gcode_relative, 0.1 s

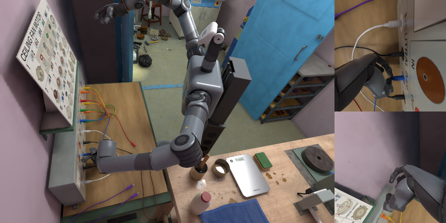R 624 -94 507, 50 66 -57, 67 -71 -23, 18, tips 17 23 107, 26 70 109, 6 44 75, -13 40 66. L 546 393 66, 73 -51 -46, 38 -26 89, 0, tips 14 -36 108, 24 -51 109, 6 -45 63, -14 -43 56. Base. Camera 259 825 951, -5 -67 -74, -98 -9 16

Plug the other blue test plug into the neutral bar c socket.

T1 G91 G1 X0.0 Y0.0 Z0.0 A0.0 B0.0 C0.0 S17.9
T2 G91 G1 X-0.9 Y-1.2 Z0.0 A0.0 B0.0 C0.0 S0.5
M100 (base) 0.4 0.0 0.0
